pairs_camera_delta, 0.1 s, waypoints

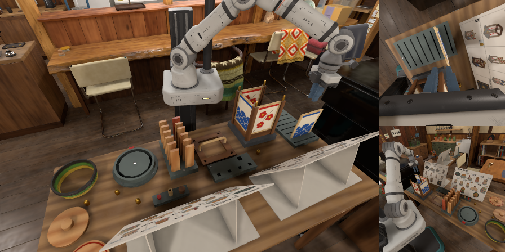R 529 -124 793, 2 75 67, 9 66 -74, 16. Base. Camera 693, -2 -74 -67

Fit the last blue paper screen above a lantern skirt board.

position x=+29 y=+52 z=+43 rotation rx=+0.0 ry=-8.3 rz=-8.0 | base forward=+0 left=+0 turn_left=+0.0
